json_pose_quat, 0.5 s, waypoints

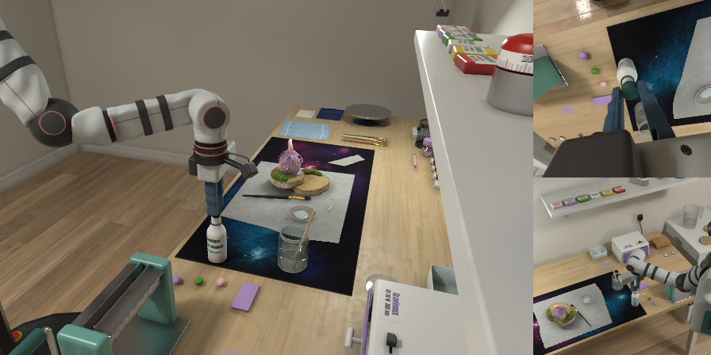R 442 -348 141, -1 0 -100, 65 76 0, 24. Camera 189 -1035 585, 43 78 -45, 88 -47 2
{"arm": {"position": [0.442, -0.348, 0.141], "rotation": [0.003, -0.345, -0.939, 0.001], "gripper": 0.024}}

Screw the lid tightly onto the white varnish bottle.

{"arm": {"rotation": [0.002, -0.345, -0.938, 0.001], "gripper": 0.000}}
